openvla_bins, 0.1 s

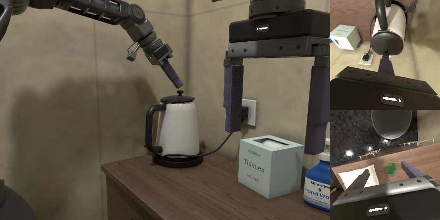R 136 29 353, 0 99 17, -55 -14 82, 110. L 45 -89 919, 57 76 32, -32 -15 94, 0. Camera 1155, 0 -99 -17

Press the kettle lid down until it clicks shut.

128 128 128 128 128 128 255 129 132 129 128 128 128 0
